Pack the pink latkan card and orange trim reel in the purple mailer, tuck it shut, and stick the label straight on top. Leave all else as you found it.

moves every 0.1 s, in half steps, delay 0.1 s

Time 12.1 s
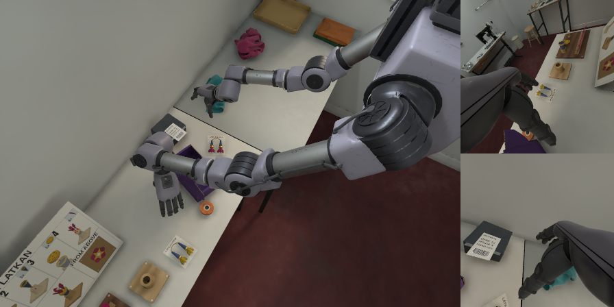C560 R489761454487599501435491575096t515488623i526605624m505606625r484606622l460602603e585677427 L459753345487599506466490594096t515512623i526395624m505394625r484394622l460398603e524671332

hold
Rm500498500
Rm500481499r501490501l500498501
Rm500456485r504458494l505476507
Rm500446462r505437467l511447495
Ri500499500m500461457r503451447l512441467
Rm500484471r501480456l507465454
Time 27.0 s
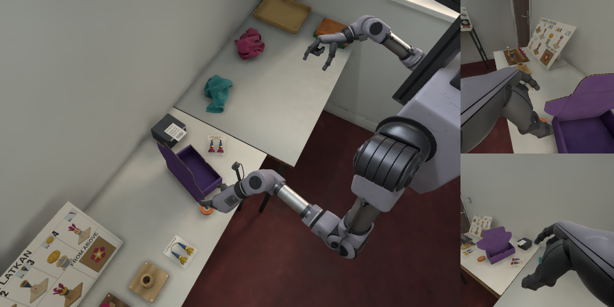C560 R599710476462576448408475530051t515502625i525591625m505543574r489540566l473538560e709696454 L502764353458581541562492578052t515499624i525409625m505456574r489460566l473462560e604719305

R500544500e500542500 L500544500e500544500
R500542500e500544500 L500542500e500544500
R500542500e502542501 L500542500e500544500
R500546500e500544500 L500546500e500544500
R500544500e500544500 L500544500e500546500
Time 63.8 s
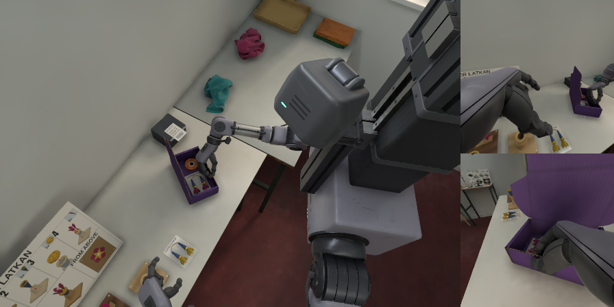C560 R501797389527579445410500456000t515538624i521552625m505552625r489552622l471551610e585748410 L472738282517576563581526447051t515499625i525409626m505457574r489460566l473463559e557724208

R498500452499540502500
R495500453499540502500t502513496i499493498r500499500l499500500
R496502459500536500500
R495500465500530500500
R495500476500522500500
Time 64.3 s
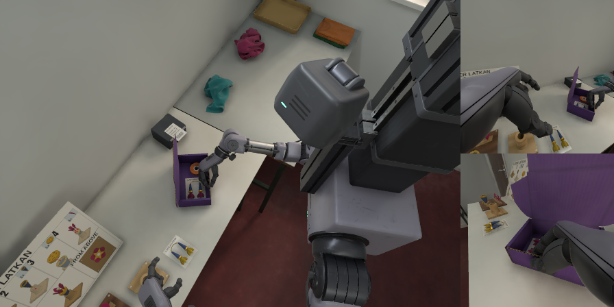C560 R499797377507579439401500488000t515538624i521552625m505552625r489552622l471551609e598751395 L472738282517576563581525447051t515499625i525409626m505457574r489460566l473463559e557724208

R496500484500514500500
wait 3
Rt501510497i500495498
Rt500503499i500498499m500499500r500499500
Rt500499500i500501500m500501500r500501500l500501500
hold
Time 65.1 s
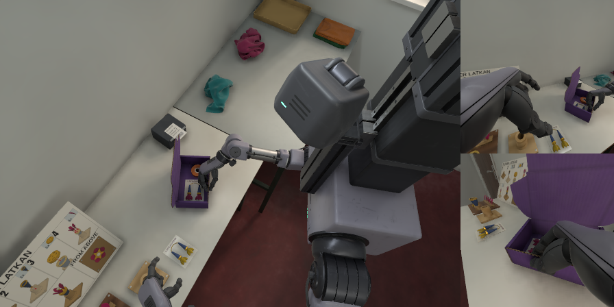C560 R499797374502579438400500497000t515537625i521552625m505552625r489552622l471551609e600752387 L472738282517576563581526447051t515499625i525409626m505457574r489460566l473463559e557724208

Ri500501500m500501500r500502500l500502500
Rt500499500i500501500m500502500
Rt500497500i500503500m500503500r500503500l499503500
Rt500494500i501508500m500507500r499508500l498507500
Rt500491500i501511500m500510500r499507499l498511500
Rt500490500i501512500m500512500r499511500l497514500
Rr499509500
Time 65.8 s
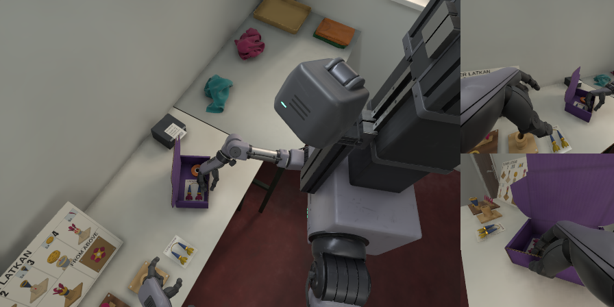C560 R499797374502579438400500497016t515530625i522561625m505561625r488560622l469559609e600752387 L472738282517576563581526447051t515499625i525409626m505457574r489460566l473463559e557724208

Rt500497499r499507500l499506500
Ri500502500
hold
hold
hold
R500488500t500496501i500504500m500505500r500504500l499504500
